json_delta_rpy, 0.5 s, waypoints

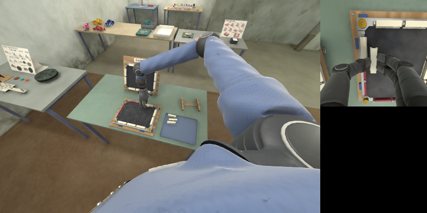R 755 -148 88, -3 2 -100, -76 65 3, 12, tips 0 -18 176, 15 16 178, -15 18 177. Base. Camera 127 -35 870, 56 -23 -80, -39 -92 0

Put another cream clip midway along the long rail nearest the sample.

{"arm": {"position": {"x": 60.5, "y": 26.6, "z": -10.6}, "rotation": {"roll": 0.0, "pitch": -0.6, "yaw": 0.0}, "grip": 0.00, "thumb": {"thumb_x": 0.0, "thumb_y": 9.7, "thumb_z": -3.5}, "index": {"index_x": 0.0, "index_y": -7.3, "index_z": -2.4}, "middle": {"middle_x": 0.0, "middle_y": -7.3, "middle_z": -2.7}}}
